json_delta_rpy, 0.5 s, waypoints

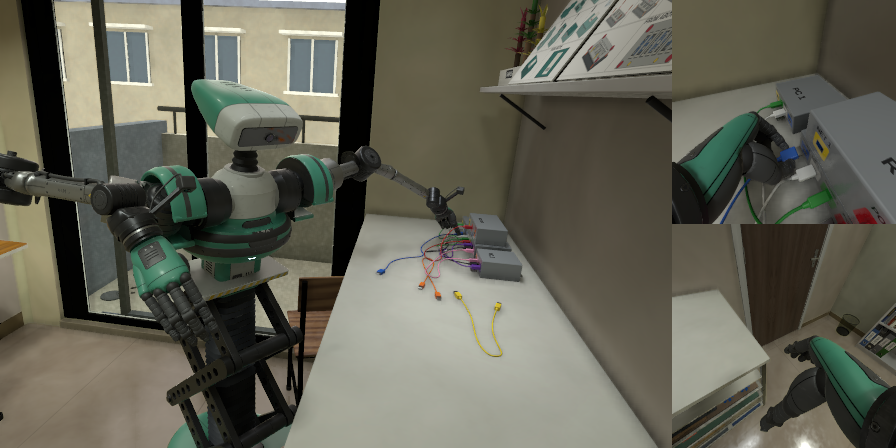R 416 -336 215, 15 44 -88, 94 -34 -1, 96, tips 15 -12 123, 21 106 124, 4 106 125, -13 107 122, -28 104 102. L 177 939 37, 46 31 -83, 56 -83 0, 5, tips 15 -33 124, 15 -62 125, 7 -44 64, -10 -43 57, -22 -41 52. Base. Camera 1010 -661 568, -66 69 -29, 71 70 5

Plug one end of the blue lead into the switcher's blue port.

{"right": {"position": {"x": 0.1, "y": 0.0, "z": 0.0}}, "left": {"position": {"x": 3.2, "y": 0.8, "z": -0.5}, "rotation": {"roll": -0.1, "pitch": 0.0, "yaw": -1.6}, "grip": 0.00, "thumb": {"thumb_x": 0.2, "thumb_y": -7.1, "thumb_z": -1.3}, "index": {"index_x": 0.9, "index_y": 7.4, "index_z": -1.9}, "middle": {"middle_x": -0.1, "middle_y": 0.0, "middle_z": -0.2}, "ring": {"ring_x": -0.1, "ring_y": -0.2, "ring_z": -0.3}, "little": {"little_x": 0.9, "little_y": -0.7, "little_z": -0.5}}}
